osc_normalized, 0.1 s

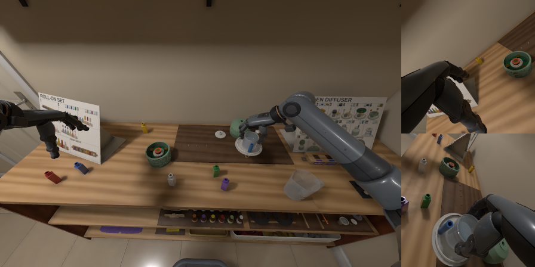R 563 -205 181, 0 0 -100, 48 87 0, 54, tips 18 10 124, 27 81 125, 6 81 125, -14 43 57. L 427 428 291, -1 1 -100, -100 0 1, 96, tips 17 13 122, 29 -106 123, 6 -107 125, -18 -107 121. Base. Head 2 43. Camera 133 2 604, 73 2 -68, 3 -100 0

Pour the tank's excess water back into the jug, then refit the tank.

[-0.026, -0.050, 0.000, 0.000, -0.001, -0.020, 0.18, 0.000, 0.000, 0.000, 0.000, 0.000, 0.000, 0.000, 0.000, 0.000, 0.000, 0.000, 0.000, 0.000, 0.000, 0.000, 0.000, 0.000, 0.000, -1.00, 0.000, 0.000, 0.000, 0.000, 0.000, 0.000, 0.000, 0.000, 0.000, 0.000, 0.000, 0.000, 0.000, 0.000, 0.000, 0.000, 0.000]
